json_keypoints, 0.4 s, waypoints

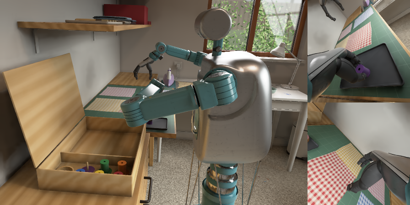R 514 -437 193, 0 0 -100, 97 22 0, 73, tips 15 3 125, 21 91 125, 4 91 125. L 395 -117 53, 0 0 -100, -54 84 0, 23, tips 15 -28 124, 24 -67 125, 6 -66 125. Base. Camera 162 1010 532, 18 -93 -32, -98 -20 4
{"right": {"points": [513.6, -436.5, 313.0, 468.4, -447.1, 193.0, 558.9, -426.2, 193.0], "thumb": [14.7, 2.9, 124.5], "index": [21.0, 90.6, 125.5], "middle": [4.1, 90.9, 125.4]}, "left": {"points": [395.5, -117.2, 173.5, 383.6, -99.2, 53.5, 407.1, -135.5, 53.5], "thumb": [15.1, -28.2, 124.4], "index": [23.7, -67.1, 125.2], "middle": [5.8, -65.9, 125.2]}, "base": [0.0, 0.0, 0.000]}

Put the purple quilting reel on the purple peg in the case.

{"right": {"points": [513.5, -436.6, 312.8, 468.3, -447.1, 192.8, 558.8, -426.3, 192.8], "thumb": [14.8, 3.5, 124.8], "index": [21.0, 90.8, 125.5], "middle": [4.1, 90.8, 125.4]}, "left": {"points": [402.4, -96.2, 240.9, 394.1, -84.6, 120.8, 410.4, -108.4, 120.9], "thumb": [16.0, -40.0, 121.5], "index": [22.8, -60.9, 124.2], "middle": [5.6, -59.7, 123.2]}, "base": [0.0, -0.1, 0.000]}
